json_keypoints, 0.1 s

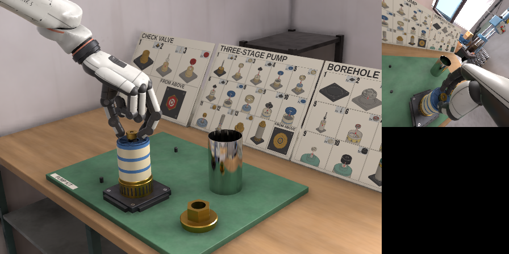R 565 133 190, -2 0 -100, 63 -78 -1, 30, tips 21 41 176, 34 91 178, 9 93 178, -14 57 90, -31 57 80. Base. Camera -61 -712 594, 65 67 -36, 71 -71 -4
{"arm": {"points": [567.7, 133.6, 310.1, 549.6, 152.5, 190.4, 580.9, 113.6, 189.9], "thumb": [20.8, 40.9, 176.2], "index": [34.2, 91.4, 178.0], "middle": [8.8, 92.8, 177.5], "ring": [-13.9, 57.4, 89.7], "little": [-31.2, 56.7, 79.8]}, "base": [0.0, 0.0, 0.000]}

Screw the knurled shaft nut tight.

{"arm": {"points": [564.2, 132.8, 311.5, 541.5, 145.3, 191.6, 585.4, 120.8, 191.3], "thumb": [20.9, 40.7, 176.3], "index": [34.2, 91.5, 177.9], "middle": [8.8, 92.0, 177.6], "ring": [-13.9, 57.4, 92.7], "little": [-30.0, 56.4, 81.4]}}
